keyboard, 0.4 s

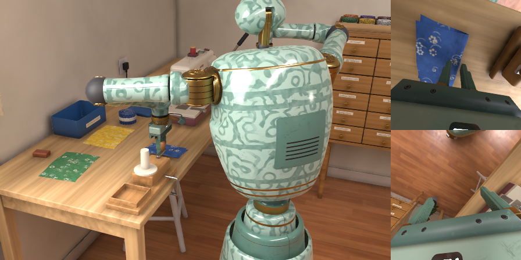R 289 576 1818, 0 100 0, -92 0 -40, 110. L -132 781 1528, -1 100 0, -34 0 -94, 22. Base. Camera 804, 0 41 91, 100 0 0

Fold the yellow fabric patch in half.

L> a7 r45 s2 z9
